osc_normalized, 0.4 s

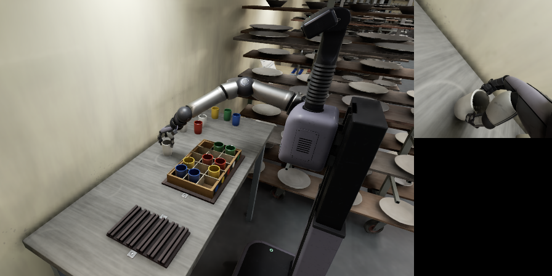R 651 34 63, 0 0 -100, 100 0 0, 42, tips 13 11 105, 20 65 106, 5 66 105, -8 34 51. Base. Camera 37 860 696, 37 -78 -50, -89 -45 4

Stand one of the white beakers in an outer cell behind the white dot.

[-0.020, -0.005, 0.338, -0.005, -0.003, -0.091, 0.31, 0.000, 0.000, 0.000, 0.000, 0.000, 0.000, 0.000, 0.000, 0.000, 0.000, 0.000, -0.009, 0.000, 0.000, 0.000]
